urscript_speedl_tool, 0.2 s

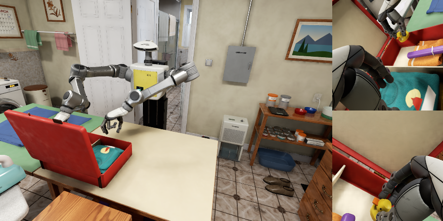R -544 542 794, -3 100 -6, -40 -6 -91, 18, tips 15 31 134, 26 65 135, 6 65 135, -11 47 61. L -275 495 828, -12 99 -6, 89 14 43, 43, tips 14 -21 134, 25 -80 136, 7 -80 135, -11 -43 71. Base. Camera 1497, 2 40 92, 100 -4 0

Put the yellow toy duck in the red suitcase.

speedl(in_tool([0.007, 0.067, 0.068, 0.00, 0.00, 0.00]), a=5) # right
rq_move(247) # right
set_thumb([0.000, 0.000, 0.000]) # right
set_index([0.000, 0.000, 0.000]) # right
set_middle([0.000, 0.000, 0.000]) # right
set_ring([0.000, 0.000, 0.000]) # right
speedl(in_tool([-0.002, 0.001, 0.000, 0.00, 0.00, 0.00]), a=5) # left
rq_move(149) # left
set_thumb([0.000, 0.000, 0.000]) # left
set_index([0.000, 0.000, 0.000]) # left
set_middle([0.000, 0.000, 0.000]) # left
set_ring([0.000, 0.000, 0.000]) # left
set_base([0.000, 0.000, 0.00])
